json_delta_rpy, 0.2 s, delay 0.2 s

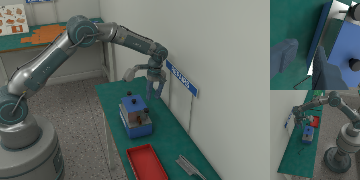R 629 191 160, -17 -3 -99, -97 -18 17, 30. Base. Camera 438 -901 898, 9 84 -53, 99 -13 -3

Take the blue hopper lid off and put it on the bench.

{"arm": {"position": {"x": 0.1, "y": 0.6, "z": 0.1}}, "base": {"forward": 0.3, "left": 0.1, "turn_left": 0.0}}
